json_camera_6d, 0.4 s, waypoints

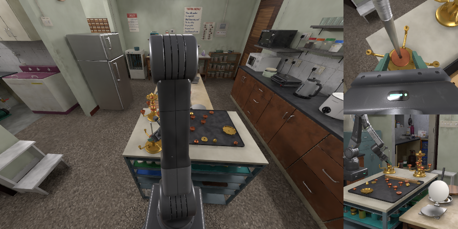R -122 144 758, -56 36 75, 55 -51 66, 63. Base. Camera 679, 0 -79 -61
{"arm": {"position": [-0.122, 0.144, 0.758], "rotation": [-0.616, -0.783, -0.084, 0.555, -0.508, 0.659], "gripper": 0.063}, "base": [0.000, 0.000, 0.000]}

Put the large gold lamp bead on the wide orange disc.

{"arm": {"position": [-0.103, 0.132, 0.735], "rotation": [-0.619, -0.781, -0.085, 0.553, -0.510, 0.659], "gripper": 0.060}, "base": [0.000, 0.000, 0.000]}
